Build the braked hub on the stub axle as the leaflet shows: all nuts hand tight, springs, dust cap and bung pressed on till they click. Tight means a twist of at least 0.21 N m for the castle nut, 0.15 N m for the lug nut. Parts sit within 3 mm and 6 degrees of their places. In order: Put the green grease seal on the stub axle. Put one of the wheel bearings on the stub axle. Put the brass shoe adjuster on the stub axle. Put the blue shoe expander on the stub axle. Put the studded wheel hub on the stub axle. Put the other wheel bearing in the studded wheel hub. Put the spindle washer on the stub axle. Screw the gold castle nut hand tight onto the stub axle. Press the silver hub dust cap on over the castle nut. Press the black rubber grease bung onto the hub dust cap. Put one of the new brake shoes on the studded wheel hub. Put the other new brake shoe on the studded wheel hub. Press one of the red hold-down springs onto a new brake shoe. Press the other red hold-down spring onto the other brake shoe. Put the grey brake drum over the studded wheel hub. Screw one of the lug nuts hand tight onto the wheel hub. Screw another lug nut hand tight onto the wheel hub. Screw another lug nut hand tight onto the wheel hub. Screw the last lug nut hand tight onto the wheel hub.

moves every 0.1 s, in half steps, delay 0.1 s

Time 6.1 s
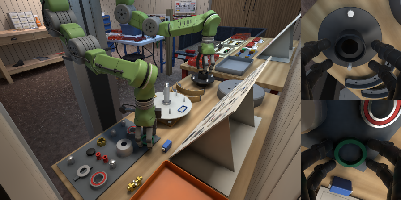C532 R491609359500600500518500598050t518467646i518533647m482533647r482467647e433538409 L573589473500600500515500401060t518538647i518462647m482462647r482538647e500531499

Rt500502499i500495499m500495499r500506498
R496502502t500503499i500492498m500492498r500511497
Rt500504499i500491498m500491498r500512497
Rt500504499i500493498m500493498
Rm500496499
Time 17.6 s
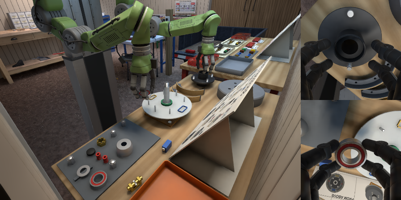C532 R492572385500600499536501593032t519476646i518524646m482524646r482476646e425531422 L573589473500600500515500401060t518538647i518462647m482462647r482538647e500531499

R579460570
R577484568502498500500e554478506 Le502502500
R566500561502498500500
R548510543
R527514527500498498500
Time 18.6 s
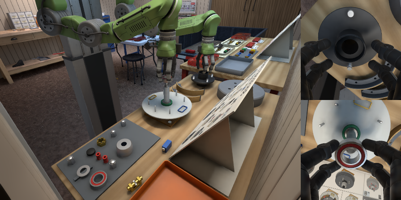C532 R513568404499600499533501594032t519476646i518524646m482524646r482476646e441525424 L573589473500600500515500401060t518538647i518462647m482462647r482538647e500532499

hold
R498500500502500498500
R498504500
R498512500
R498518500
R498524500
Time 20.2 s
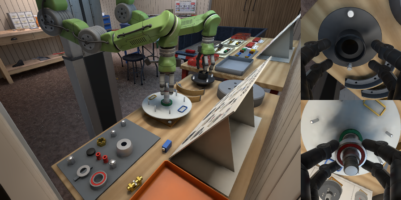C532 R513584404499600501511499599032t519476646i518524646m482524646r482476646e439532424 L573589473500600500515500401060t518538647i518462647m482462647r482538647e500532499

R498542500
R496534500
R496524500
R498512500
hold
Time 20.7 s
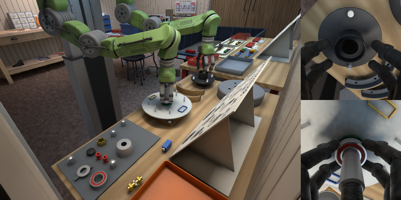C532 R513593404500600501511499599032t519476646i518524646m482524646r482476646e439536424 L573589473500600500515500401060t518538647i518462647m482462647r482538647e500532499

hold
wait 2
R498500500t500506498i500492497m500492498r500507498
R498502500t500502499i500497499m500497499r500502499
Rt500499500i500501500m500501500r500499500
R498496500t500499500i500501500m500501500r500499500
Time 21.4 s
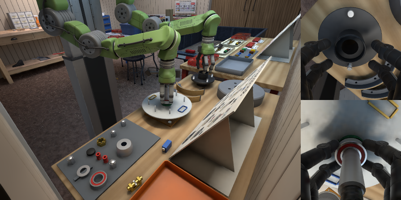C532 R513594404500600500511500599034t519475646i518525646m482524646r482476646e438536424 L573589473500600500515500401060t518538647i518462647m482462647r482538647e500532499

R498488500t500498500i500502500m500502500r500498500
R498476502t500498500i500502500m500502500r500498500
R496456502500504500500t500494500i500506500m500506500r500494500
R496436500500510500500t500489500i500511500m500511500r500489500
R496414500500514500500r500490500
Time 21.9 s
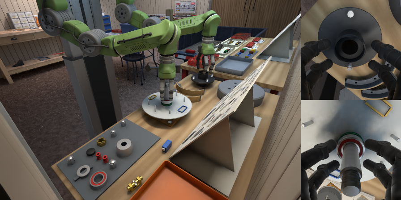C532 R513587404500600500513500599044t519470646i518530646m482529646r482471646e439535424 L573589473500600500515500401060t518538647i518462647m482462647r482538647e500532499

R496400496500516502500m500507500r500493500
R490402479500518502500r500496501
R481420454500520502500r500498501
R467454426502520502500
R457482407502520500500
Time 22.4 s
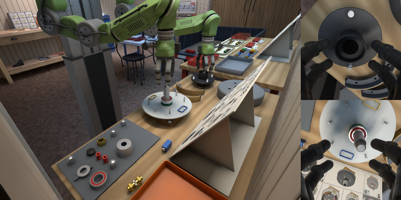C532 R511565397500600500528500596059t519462646i518538646m482538646r482462647e440525422 L573589473500600500515500401060t518538647i518462647m482462647r482538647e500532499

R452496397500518500500
R453498395498518500500
R454502397498518502500
R454508399500520502500
R456516399500520500500
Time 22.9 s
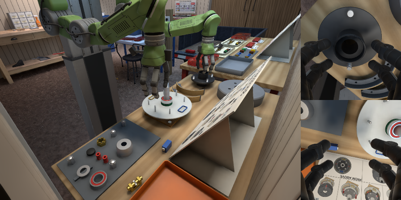C532 R500565371500600501544499590059t519462646i518538646m482538646r482462647e438523413 L573589473500600500515500401060t518538647i518462647m482462647r482538647e500532499

R458528401498518500500
R459544407498518500500e496506459 Le502502498
R461554414498518500500
R462564418498520500500
R466570422496518500500
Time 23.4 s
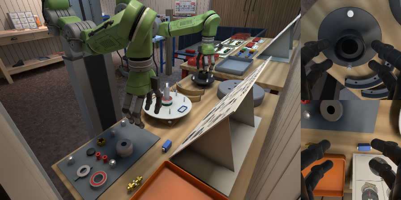C532 R490575346500600502558499581059t519462646i518538646m482538646r482462647e437524401 L573589473500600500515500401060t518538647i518462647m482462647r482538647e500532499

R466574424496518500500
R467574426498518500500
R469572428498518498500
R471566433496518498500
R475552447496514498500
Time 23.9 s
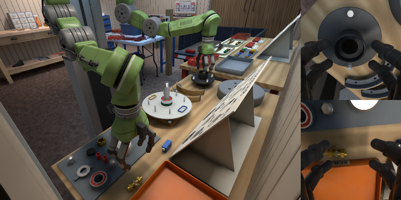C532 R482594326499600502571499571059t519462646i518538646m482538646r482462647e438527389 L573589472500600500515500401060t518538647i518462647m482462647r482538647e500532499

R484536464496510500500
R492518483
R496506496498502500500
R500498502
hold
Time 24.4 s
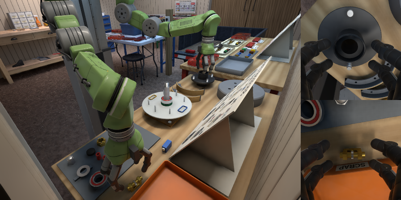C532 R479601319499600501575500566059t519462646i518538646m482538646r482462647e438526383 L573589472500600500515500401060t518538647i518462647m482462647r482538647e500532499

hold
hold
R500512502
R502524504498498498500
R499530506
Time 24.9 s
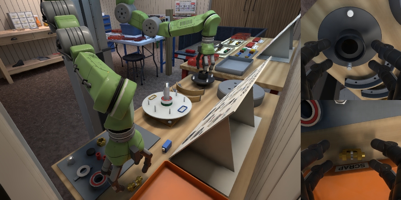C532 R480603319500600500575500566059t519462646i518538646m482538646r482462647e438526383 L573589473500600500515500401060t518538647i518462647m482462647r482538647e500532499

R500526504
R498520502
R498512500
hold
R500500502
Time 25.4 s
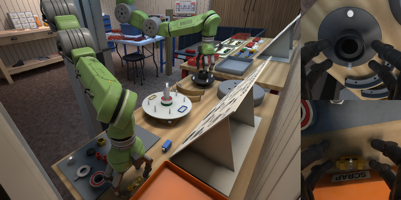C532 R480609319500600500575500567059t519462646i518538646m482538646r482462647e439528383 L573589472500600500515500401060t518538647i518462647m482462647r482538647e500532499

hold
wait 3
Rm500495501r500506500
Rm500491499r500509499
Rm500491499r500509499
Rm500491498r500509498
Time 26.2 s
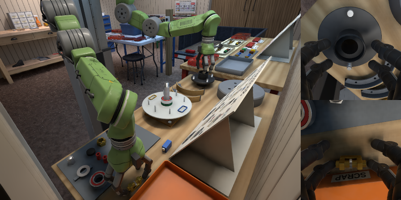C532 R480609319500600500575500567059t519462646i518538646m482532646r482468646e439528383 L573589472500600500515500401060t518538647i518462647m482462647r482538647e500532499

Rm500491498r500509498
Rm500491498
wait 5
R498496502
hold
hold
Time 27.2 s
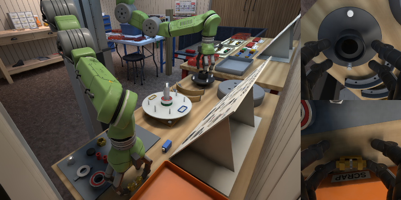C532 R480609319500600500575500567059t519462646i518538646m482530646r482469646e439528383 L573589472500600500515500401060t518538647i518462647m482462647r482538647e500532499

hold
R497488508
R496480516
R495482534
R493490548502502502500
R493504546
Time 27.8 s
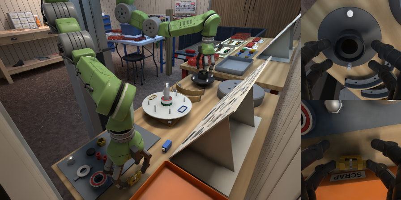C532 R479606324501600500575500567059t519462646i518538646m482530646r482469646e437530386 L573589472500600500515500401060t518538647i518462647m482462647r482538647e500532499

R495514530
R496514516
hold
hold
hold
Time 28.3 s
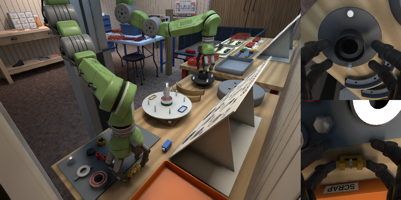C532 R478608329500600500575500566059t519462646i518538646m482530646r482469646e435534392 L573589472500600500515500401060t518538647i518462647m482462647r482538647e500532499

R498500502m500494499r500506499
R498502502m500498500r500502500
Rm500501500r500499500
Rt500498500i500502500m500501500r500499500
Rt500497500i500503500m500502500r500498500
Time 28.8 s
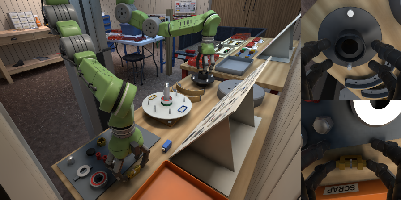C532 R478609329500600500575500566059t519462646i518538646m482531646r482468646e435534391 L573589473500600500515500401060t518538647i518462647m482462647r482538647e500532499

Rt500496500i500504500m500502500r500498500
R500488502t500499500i500501500m500502500r500498500
R500478502500494500500m500506500r500494500
R500472502500464500500m500506500r500494500
R498472500500432500500
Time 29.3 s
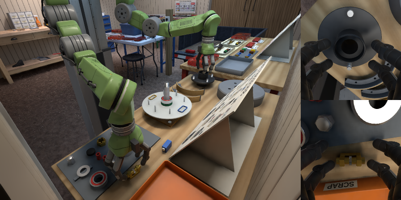C532 R478606329500600500573500569065t519460646i518541646m482536646r482464646e435533392 L573589472500600500515500401060t518538647i518462647m482462647r482538647e500532499

R498474500500416500500
R500474498500414500500m500502501
R502476498500412500500
R505478494500412500500
R507486493500412500500
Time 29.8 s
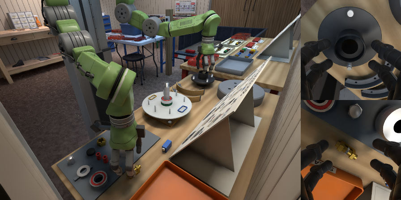C532 R479600328500600500506500600065t519460646i518540646m482540647r482461646e435531392 L573589473500600500515500401060t518538647i518462647m482462647r482538647e500532499

R507496491500414500500
R507508491500412500500
R507514491500418498500
R503512494500448498500
R500504498500480500500
